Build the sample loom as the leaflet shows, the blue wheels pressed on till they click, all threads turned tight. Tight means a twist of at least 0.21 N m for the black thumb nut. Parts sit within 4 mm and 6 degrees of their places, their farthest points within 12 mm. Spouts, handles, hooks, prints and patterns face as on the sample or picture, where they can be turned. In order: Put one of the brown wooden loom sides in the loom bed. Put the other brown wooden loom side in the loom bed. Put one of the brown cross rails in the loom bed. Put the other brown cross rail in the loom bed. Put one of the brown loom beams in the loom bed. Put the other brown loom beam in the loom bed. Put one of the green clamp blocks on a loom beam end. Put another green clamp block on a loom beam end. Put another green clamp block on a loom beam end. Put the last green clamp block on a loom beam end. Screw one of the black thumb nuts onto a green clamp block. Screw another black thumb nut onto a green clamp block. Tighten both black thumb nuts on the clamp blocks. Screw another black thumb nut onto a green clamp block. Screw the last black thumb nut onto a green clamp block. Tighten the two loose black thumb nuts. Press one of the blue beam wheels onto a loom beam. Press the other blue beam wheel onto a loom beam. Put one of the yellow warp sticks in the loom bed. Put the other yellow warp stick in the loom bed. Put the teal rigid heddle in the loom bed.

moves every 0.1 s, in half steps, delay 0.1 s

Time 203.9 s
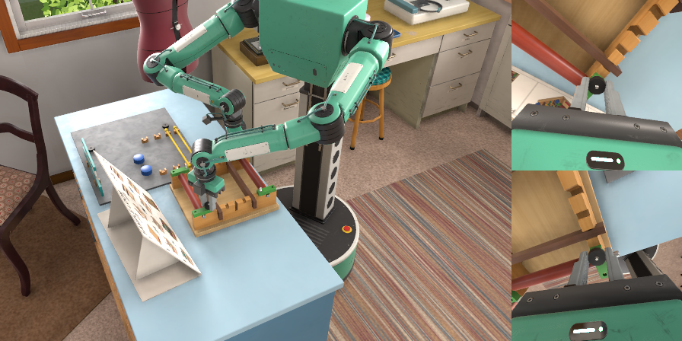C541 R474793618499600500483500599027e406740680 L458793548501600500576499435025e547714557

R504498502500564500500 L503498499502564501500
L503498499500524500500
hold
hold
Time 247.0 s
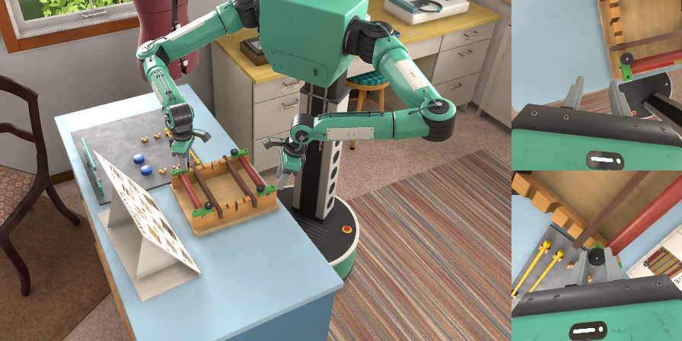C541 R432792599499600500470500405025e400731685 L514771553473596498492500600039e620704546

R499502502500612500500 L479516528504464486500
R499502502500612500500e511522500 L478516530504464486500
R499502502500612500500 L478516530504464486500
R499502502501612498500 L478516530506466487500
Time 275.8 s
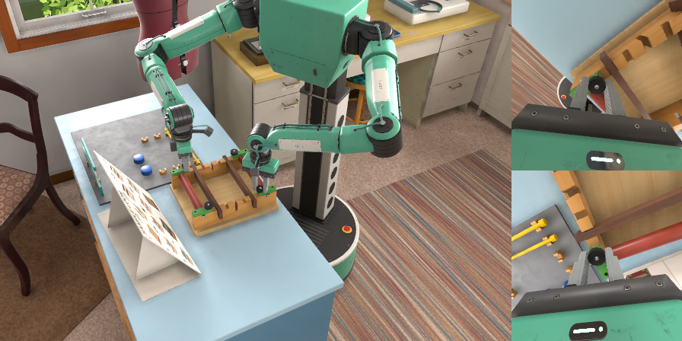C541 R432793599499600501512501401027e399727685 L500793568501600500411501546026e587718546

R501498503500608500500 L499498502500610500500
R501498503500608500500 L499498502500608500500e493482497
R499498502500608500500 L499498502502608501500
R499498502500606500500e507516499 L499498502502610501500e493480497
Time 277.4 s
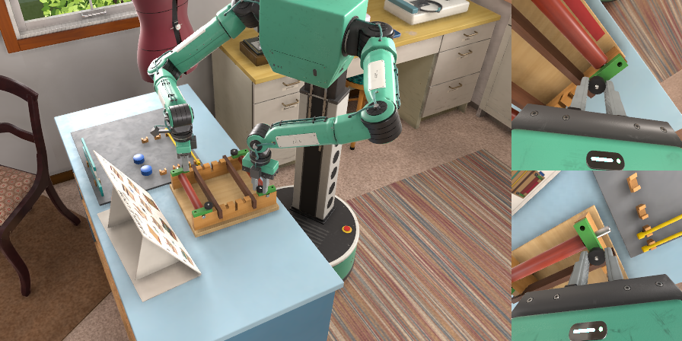C541 R432793599499600500495500600025e408748688 L500793568501600500585499447026e582703544

R500498504500610500492 L501498503500610500500e491490501
R501498503500604500500 L501498503500606500500
R501498503500576500500 L501498503502576501500e491488501
R504498502500544500492 L501498503502542501500
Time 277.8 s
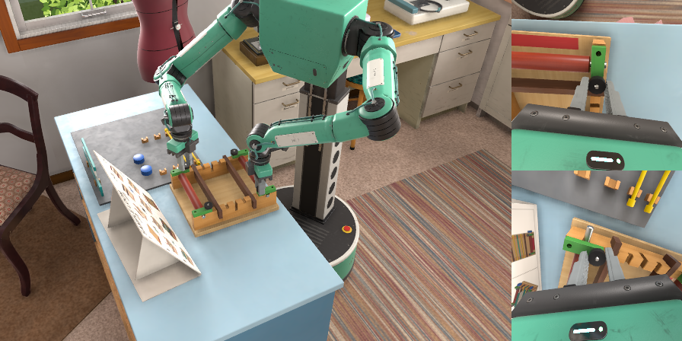C541 R432793599499600500564500577027e413754689 L500793568501600500525500403026e581701544

R502498501500520500492 L501498503500520500500
L501498503500508500492
R502500501500502500500
Re498494495
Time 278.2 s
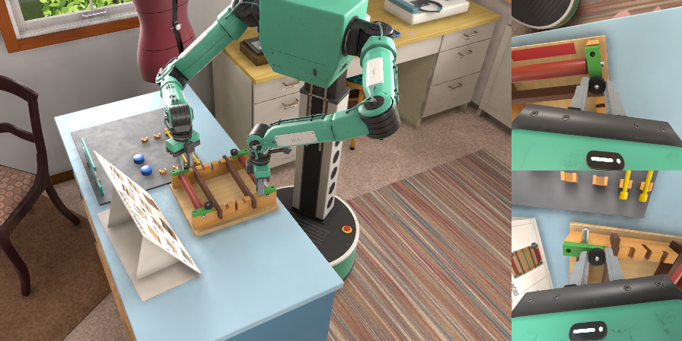C541 R432793599499600500574500568026e415756688 L500793568501600500514500401026e580700544

hold
hold
hold
R502500501500512500500
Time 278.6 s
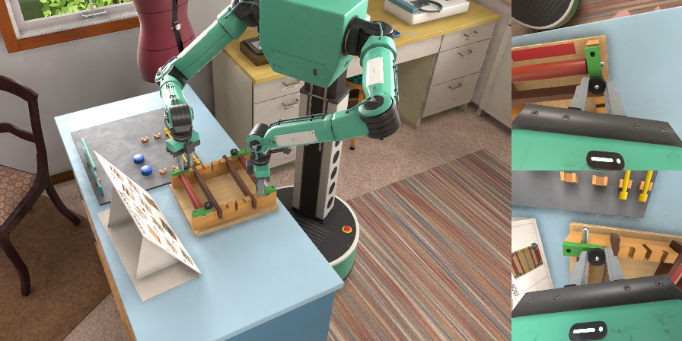C541 R432793599499600500574500567026e414755688 L500793568501600500514500401026e580699544

R502500501500524500500
R501500503500526500500
R501500503500522500500
R502500501500514500500
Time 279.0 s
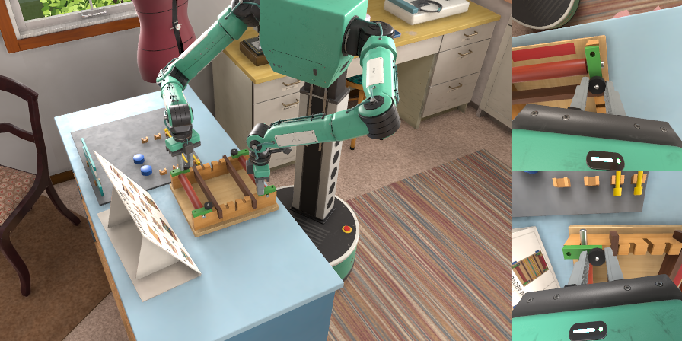C541 R432793599499600501583500556026e415757688 L500793568501600500514500401026e580699544

R502498501500506500492
hold
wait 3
R502498501500500500510
R502498501500500500508
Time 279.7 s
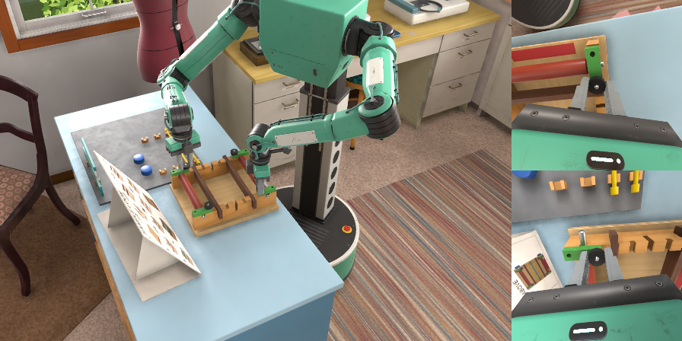C541 R432793599499600501585500552025e416757688 L500793568501600500514500401026e580699544

hold
hold
R501498503500476500500
R501498503500432500500
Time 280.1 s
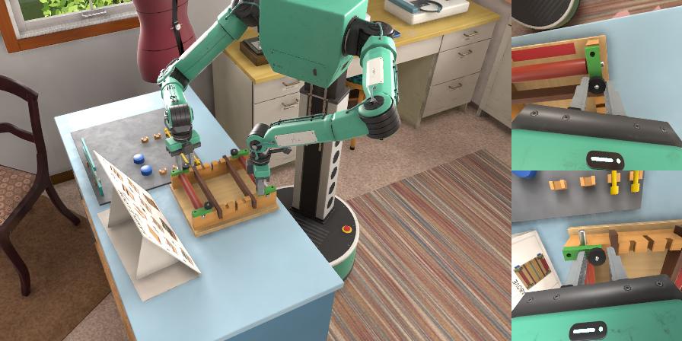C541 R432793599499600501585500552033e416757688 L500793568501600500514500401026e580699544

R501498503500402500500e473466497
R501498503500392500500
R499498502498414499500
R502498501498458499500
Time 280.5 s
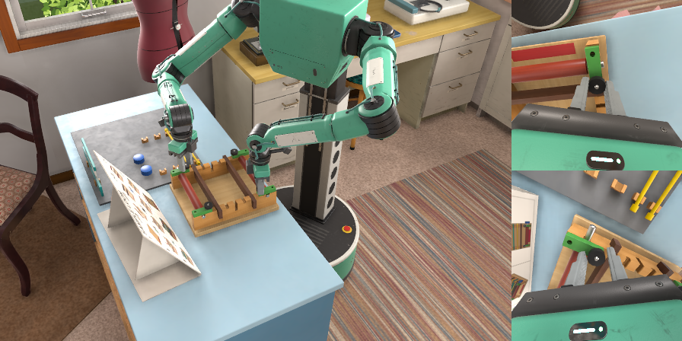C541 R432793599499600501538500593033e411752688 L500793568501600500514500401026e580700544

hold
hold
R502498501500500500492
hold
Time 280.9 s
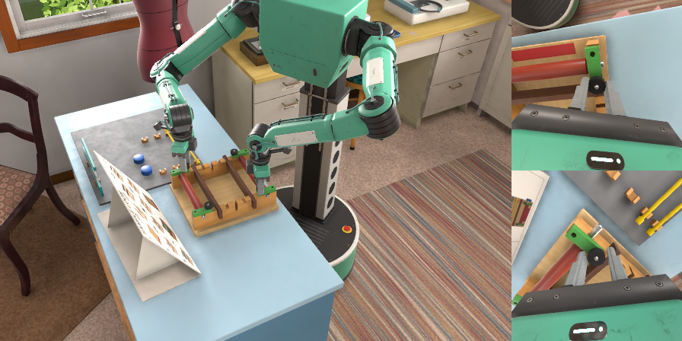C541 R432793599499600500520500598033e410750688 L500793568501600500514500401026e580700544

R501498503500500500492
hold
R501498503500500500492
hold
R501498503500506500500
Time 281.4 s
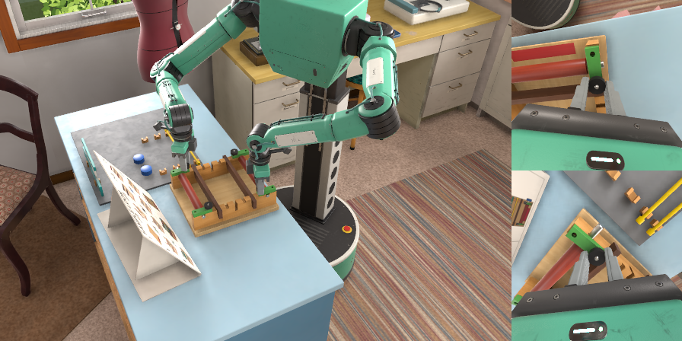C541 R432793599500600500520500598025e410750688 L500793568501600500514500401026e580699544

R501498503500518500500
R501498503500524500500
R501498503500528500500
R501498503500524500500
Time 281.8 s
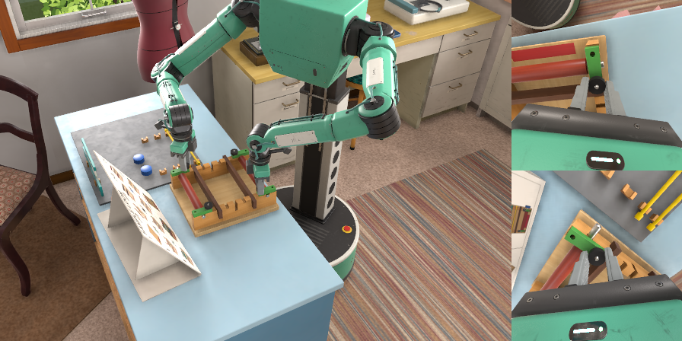C541 R432793599500600500531500595025e411751688 L500793568501600500514500401026e580700544

hold
hold
L501498503500514500500
L501498503500524500500
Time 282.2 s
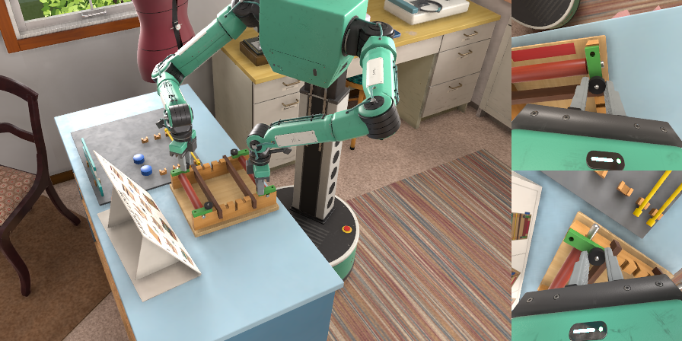C541 R432793599500600500537500593025e411752688 L500793568501600500513500401026e580700544

L501498503500528500500
L502498501499526502500
L502498501499518502500
L502498501500510500500
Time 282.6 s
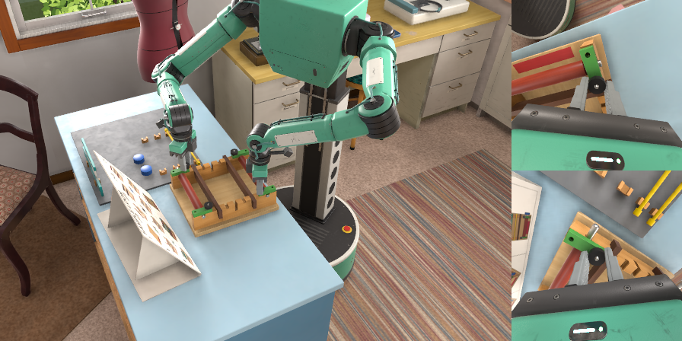C541 R432793599500600500537500593025e411752688 L500793568500600500497500400027e580699544

hold
hold
R501498503502502501510 L502498501500502500510
R501498503502502501508 L502498501500502500506
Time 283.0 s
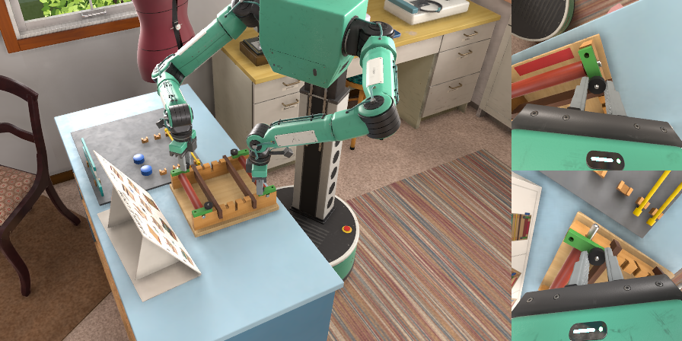C541 R432793599500600500538500593027e411752688 L500793568501600500495500400026e580699544

hold
hold
R502496501 L501496503
R498482504498500499500 L501486503
R491468505497498497500 L496470500500498500500
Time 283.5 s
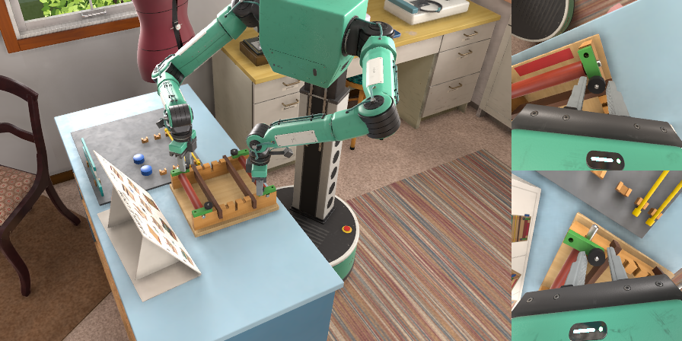C541 R432793599499600501538499592033e411752688 L500793568501600500494500400032e580699544

R469468517493492486500e479480528 L476452490500494500500
R449480528491488475500e475478554 L454444480500488500500
R433502534490486467500 L430454470500482500500
R429520535488484467521 L416474462500478500500
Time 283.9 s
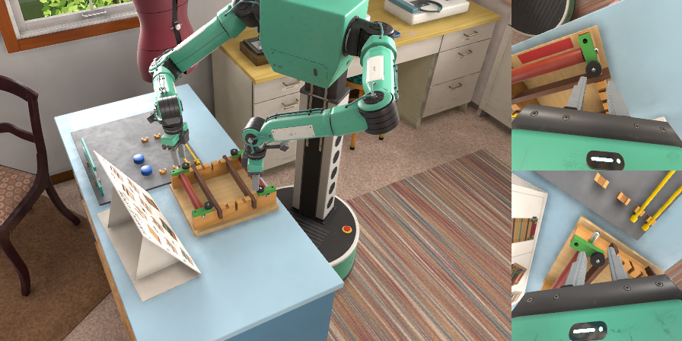C541 R426787602510599497534500594033e407748695 L495784565500600500499500400032e578695544

R430530535490484467500 L411490458500476500500
R432532536493484466500e497500518 L411500458500474500507e420514524
R432534536493484466500e498500514 L413506459499474502500e416516529
R434534537493484466500 L411508458497476501500
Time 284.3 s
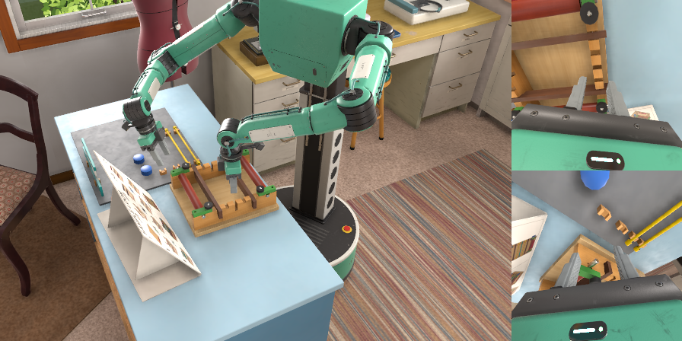C541 R410793610535593493522499598054e406748706 L476781556501600501516501401039e563697548

R441530536494486469500 L413510459497476501500
R449524528496488474500 L415512459499476502500
R465518520497490481500 L427514462499478502500
R481510514498494490500 L441516470497482501500
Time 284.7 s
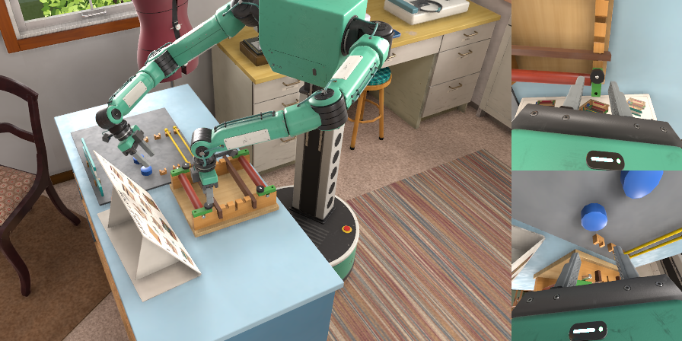C541 R397800617557582494511500599054e406748705 L456783547501600501534500406039e545702557

R492502508499496497500 L462516482497488501500
L482512490
R504496500502500501500 L495506496
hold
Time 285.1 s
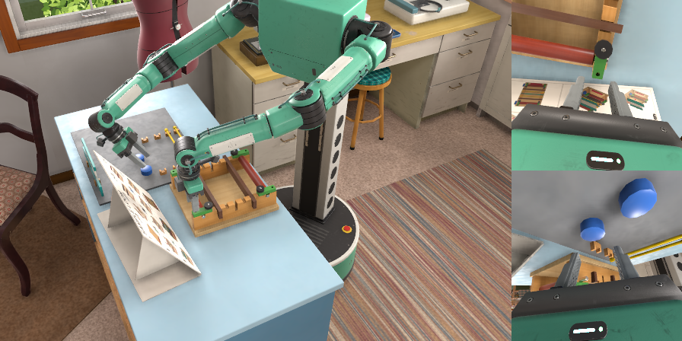C541 R394802619562579495508500600054e406748703 L446787542501600500543500410039e533707565

hold
hold
hold
hold
L506498501
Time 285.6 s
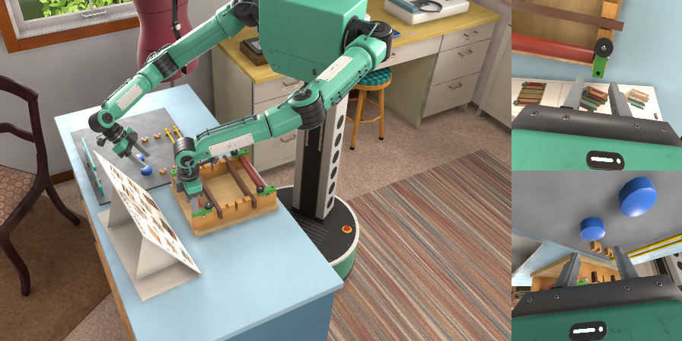C541 R394802619561579495508500600054e406748702 L446787542501600500543499410039e533708565

R504498500 L507496499
hold
hold
hold
R504508502 L504512502500498500500
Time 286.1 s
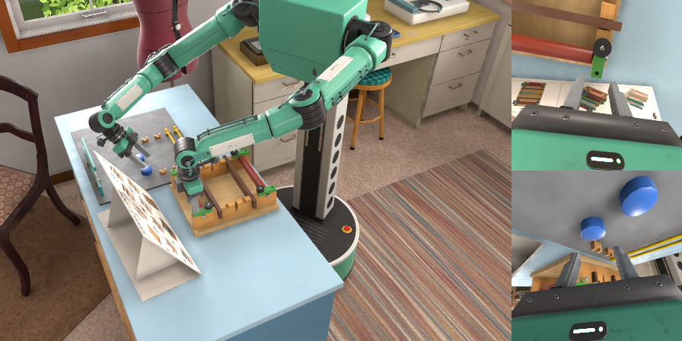C541 R394802619561579495508500600054e406748702 L446787542501600500543499410039e533708565

R504522502 L503528503
R503538499 L503540503e482524521
R503542499501500503500 L504546502
R504534502 L504540502
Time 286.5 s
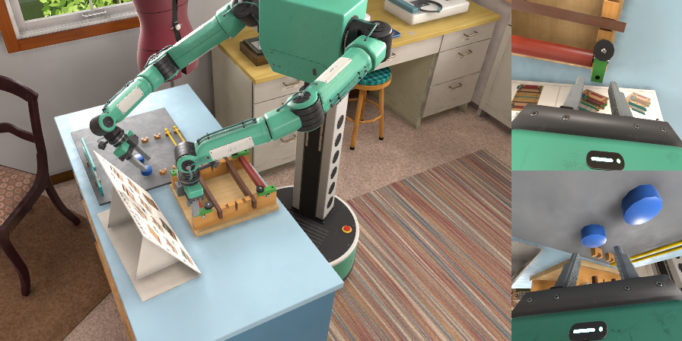C541 R394807619561579495508499600054e407749701 L446792542501600500543499410039e532711567

R504522502 L506526502
R502510501 L506510502
R502504501 L504504502
hold
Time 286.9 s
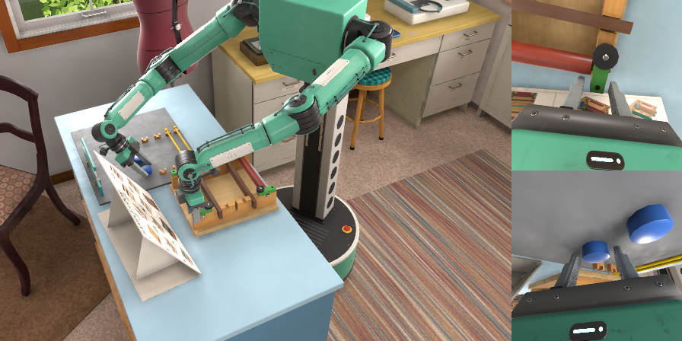C541 R394813619561579496508499600054e408751700 L446799542501600500543499410039e531715569

hold
L504496502
R504496502500500500460 L504496502500500500460
R504496502500500500460
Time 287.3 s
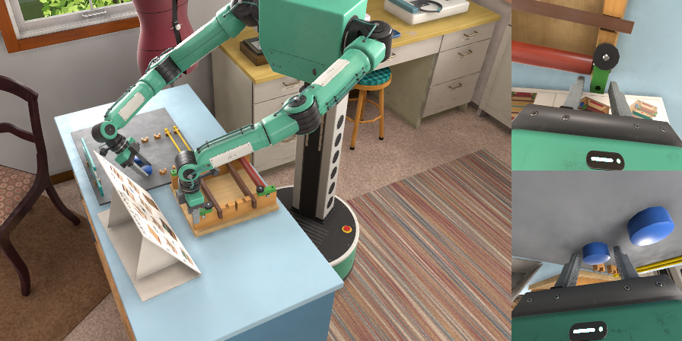C541 R394813619561579496508499600054e408751699 L446799542501600500543499410039e531715569

R502496501500500500460
R502498501500500500490
R504498502500500500490
R504496502500500500490
R504488502
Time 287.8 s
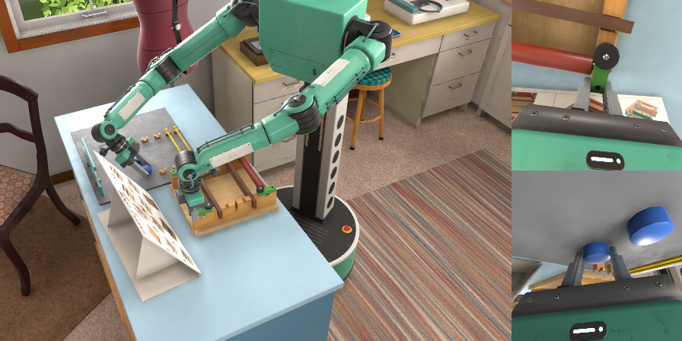C541 R394813619561579496508499600040e408751699 L446799542501600500543499410019e530715569

R504472500499500502500
R506456501499492506500
R508444501500480515500
R512448503500474520500
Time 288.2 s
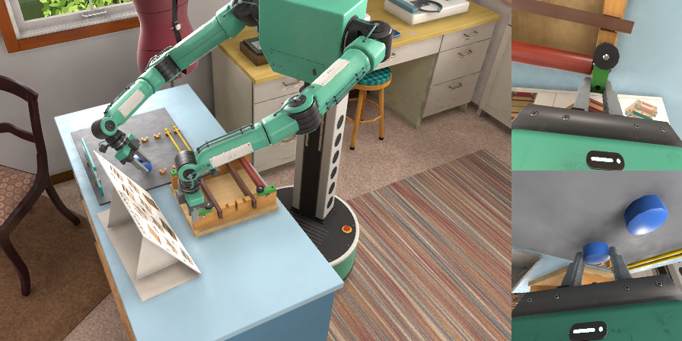C541 R394808619559580497506499600040e407750701 L446799542501600500543499410019e530715569

R512462503499470522500
R513478501497468523500
R511484500497468523500
R513490501495470522500
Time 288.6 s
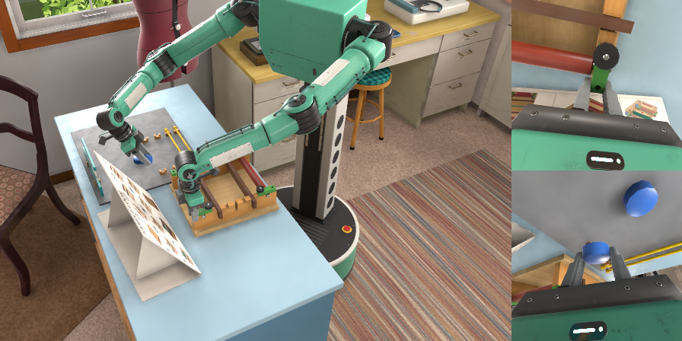C541 R396800619545589507484500599040e405746702 L446799542501600500543500410019e530715569

R513492501493470521500
R513494499492470523500
R512496497491470522500
R511498496489468519500e493490506
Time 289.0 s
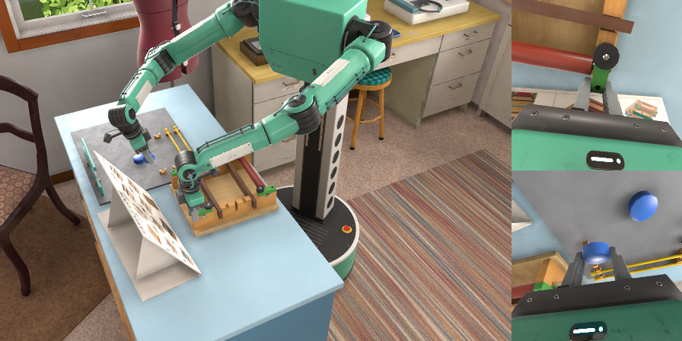C541 R398799619527595512462499593040e403744703 L446799542501600500543500410019e530715569

R510498498489468519500
R512496497487470520500
R515496496486470518500
R513496495486470518500
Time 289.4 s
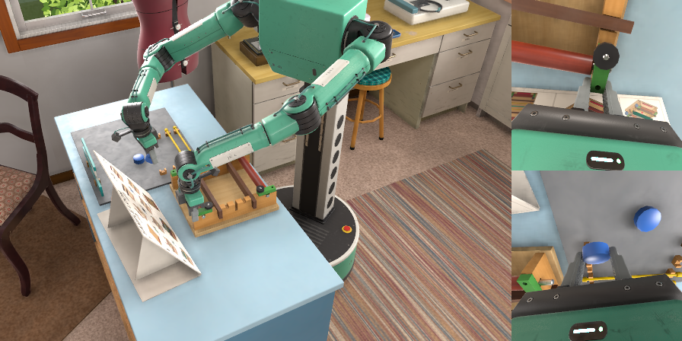C541 R400799618510599508442499581040e402742706 L446799542501600500543500410019e530715569

R513496495484470517500
R513496495482470516500
R513496495483470514500
R516498494481470514500
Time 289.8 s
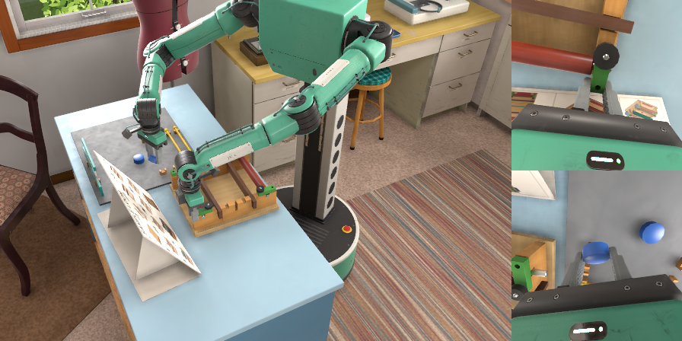C541 R402798616497600497425499566040e402741711 L446799542501600500543500410019e530715569

R517496492479468513500
R517496492480468511500
R517494492480470511500
R518494493478470510500
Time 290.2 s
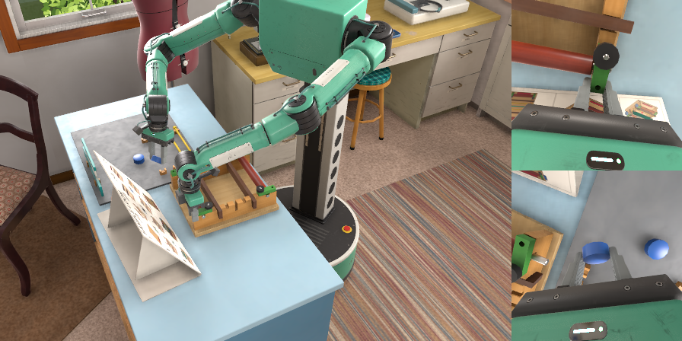C541 R405798615490598481411499546040e401740717 L446799542501600500543500410019e530715569

R520494493477470508500
R518494493478470506500
R519494491478470506500
R521494492476470505500
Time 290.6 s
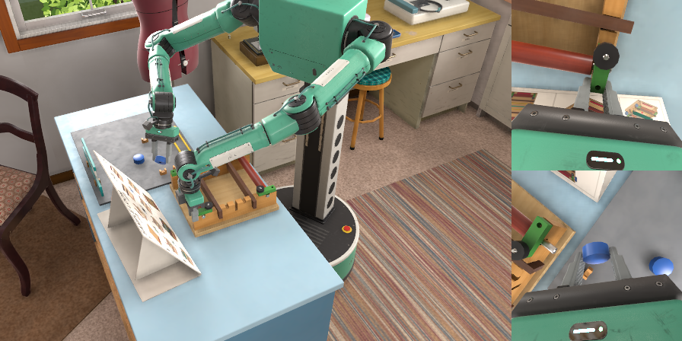C541 R408797613490593464403499525040e401739725 L446799542501600500543500410019e530715569

R522494494477468503500
R520494493476468501500e498482525
R523494492476470501500
R523494492477470499500
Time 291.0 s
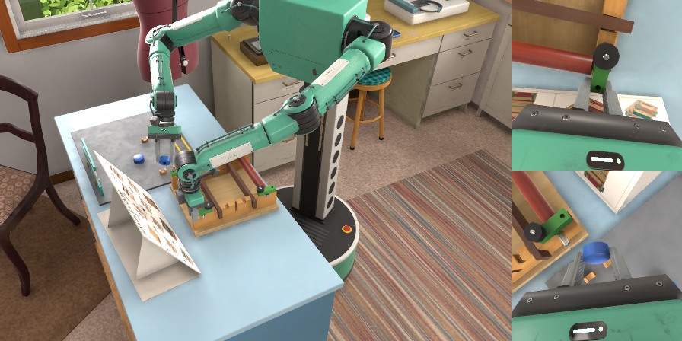C541 R412797611499585447400499501040e401736731 L446799542501600500543500410019e530715569

R524496495477470497500
R523498497476470494500
R526502496476468494500
R524504495478470495500
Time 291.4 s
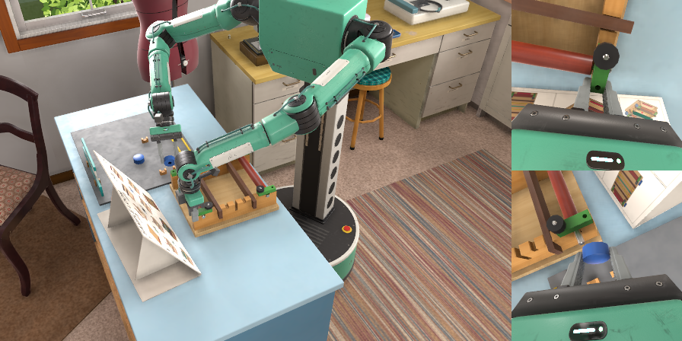C541 R417797610514574435402500478040e401733735 L446799542501600500543500410019e530715569

R521508496481474494500
R518510499485480496500
R513514499490488498500
R508512501496494498500
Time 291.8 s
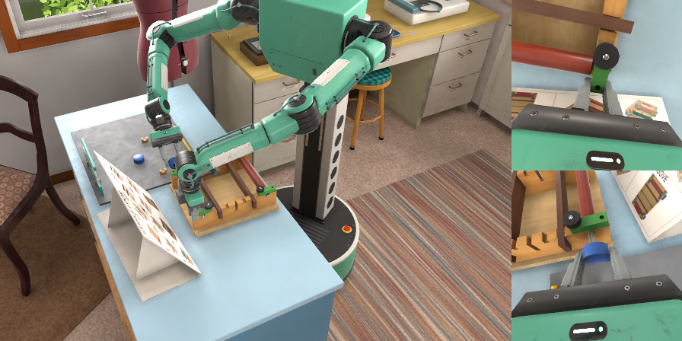C541 R421799609531564429408500460040e402734736 L446799542501600500543500410019e530715569

R504506500
hold
hold
R504496502
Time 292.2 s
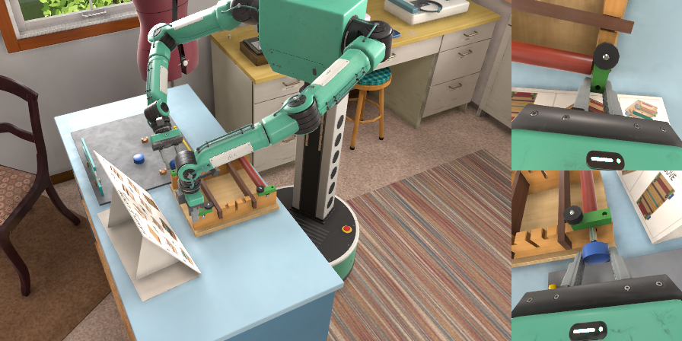C541 R422801609533562429409500458040e403736736 L446799542501600500543500410019e530715569

hold
R504498500
R507498494499500502500
R509498489
R509498489
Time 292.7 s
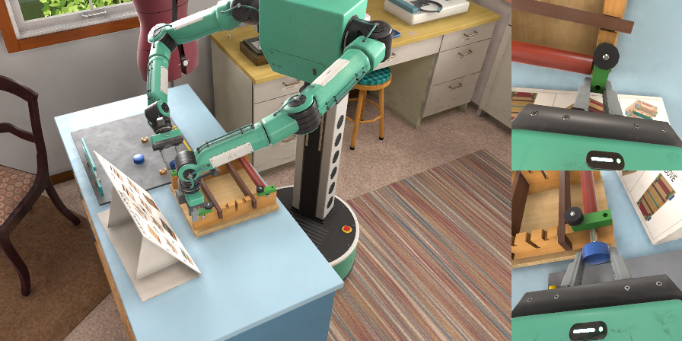C541 R422801608533562429409499458040e403736735 L446799542501600500543500410019e530715569

R509498489
R509496489
R508496491
hold
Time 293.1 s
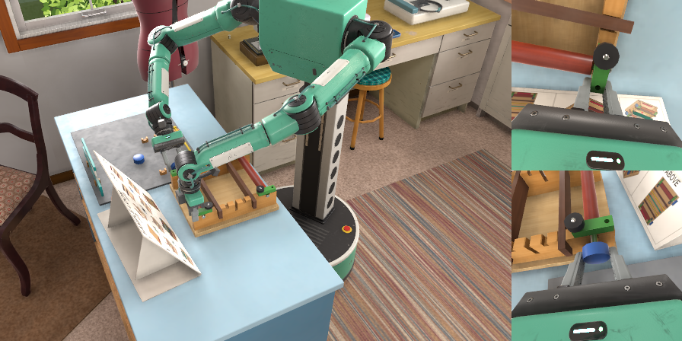C541 R423801605533562429409499458040e403738733 L446799542501600500543500410019e530715569

hold
R503498499
hold
hold
R506498496
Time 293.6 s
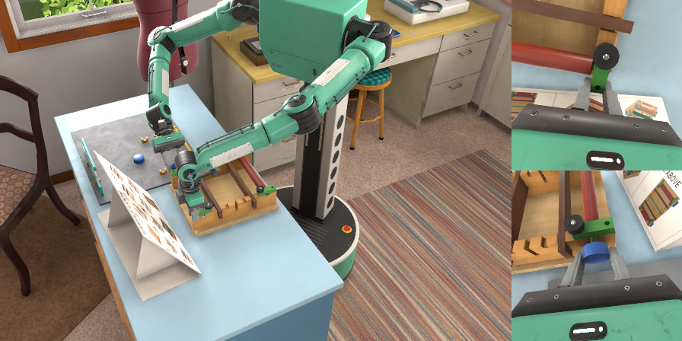C541 R424801605533562429409499458040e403738732 L446799542501600500543500410019e530715569

R508498491 L503498503
R511498485 L501498509
R512496483 L498498514
R514496478 L497498518
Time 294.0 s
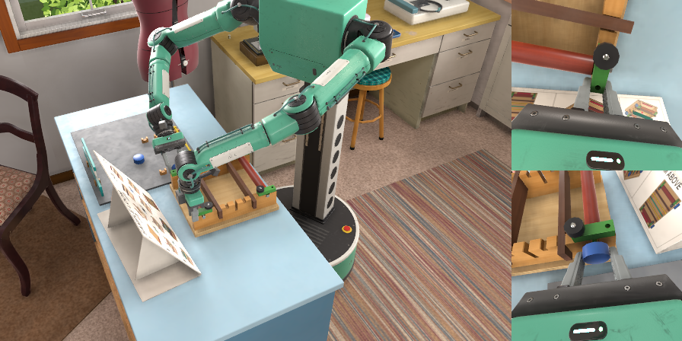C541 R424801603532563429409499458040e403739731 L446799542501600500543499410019e530715569

R515498474 L495498522
R517498475 L494498524
hold
R514496482 L496498520
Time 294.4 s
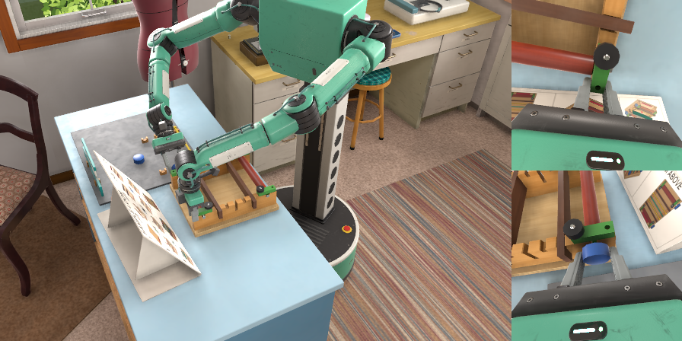C541 R424801603532564430409499458041e403739730 L446799542501600499543498410019e530715569

R512498488 L498498514
R510498491 L500498511
R508498497 L501498507
hold
R506498496
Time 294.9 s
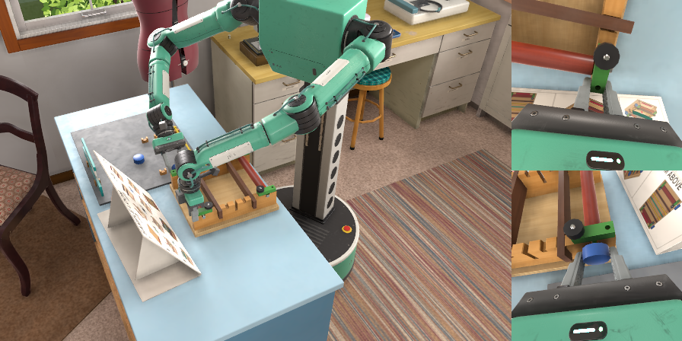C541 R424801603532563429409499458040e403739731 L446799542501600499543498410019e530715569

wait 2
R505498498 L502498505
R504498500 L503498503
R503498503
R501498507 L504498502
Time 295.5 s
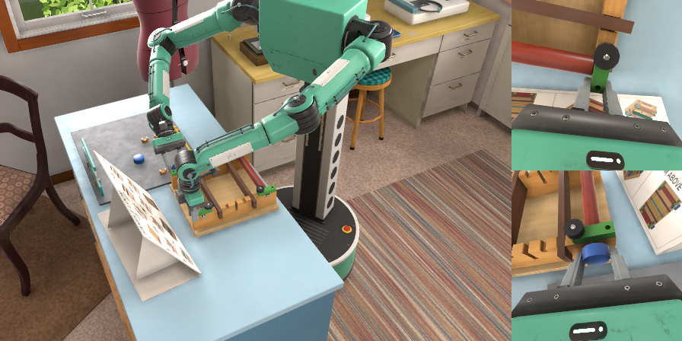C541 R424801603533563429409499458040e403739731 L446799542501600499543499410019e530715570

R501498509
L506498501
R500498504
hold
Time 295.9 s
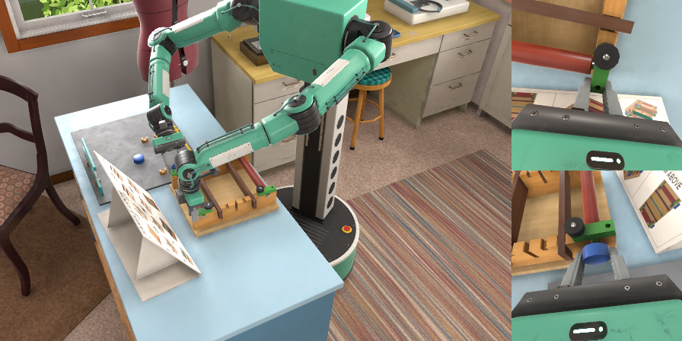C541 R424801604533562429409499458040e403739732 L446799542501600499543499410019e530715569

hold
R500498504500500500510 L505498498500500500520
hold
L504496502
hold
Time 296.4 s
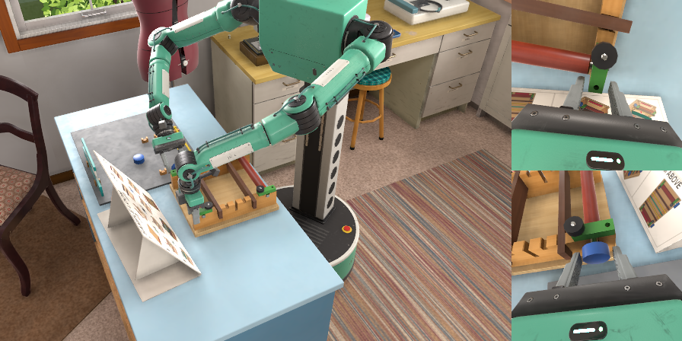C541 R424801604533562429409499458050e403739732 L446800541501600499543499410039e530715570

R501492507 L506490502
R496484520 L507476503
R486482527507500505500e488470512 L517454507e521468476
R479490528518500510500 L537436516e546450454
